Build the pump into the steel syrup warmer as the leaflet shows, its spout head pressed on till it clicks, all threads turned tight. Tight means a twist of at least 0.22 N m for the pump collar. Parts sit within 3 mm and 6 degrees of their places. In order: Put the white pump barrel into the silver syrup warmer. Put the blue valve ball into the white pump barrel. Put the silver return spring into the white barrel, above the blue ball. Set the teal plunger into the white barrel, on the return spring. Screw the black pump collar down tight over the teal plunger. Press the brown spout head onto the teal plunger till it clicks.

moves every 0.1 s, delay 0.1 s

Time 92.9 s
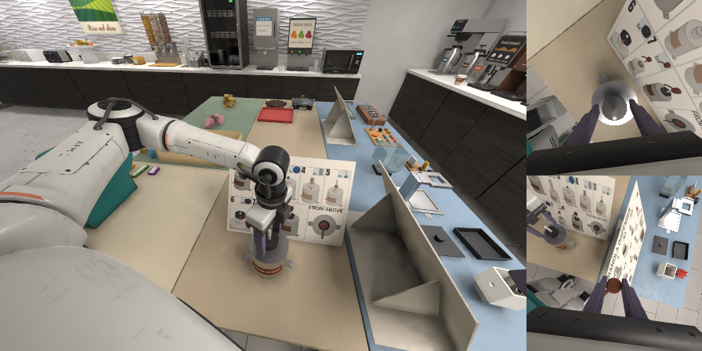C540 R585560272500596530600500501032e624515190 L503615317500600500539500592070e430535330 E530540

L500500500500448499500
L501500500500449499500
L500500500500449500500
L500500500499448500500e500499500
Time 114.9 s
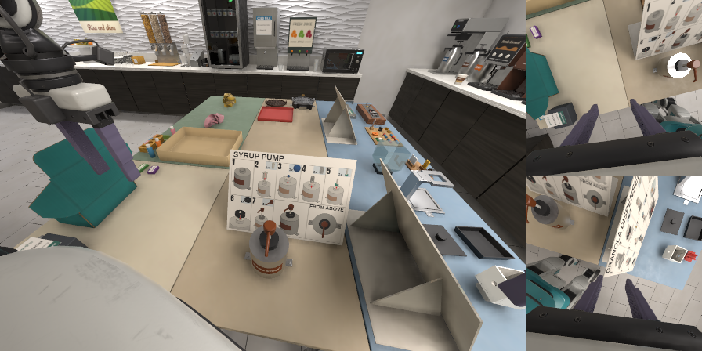C540 R586563269500600500600500501052e621509204 L420559322500600500597500475074e371525277 E530540

done
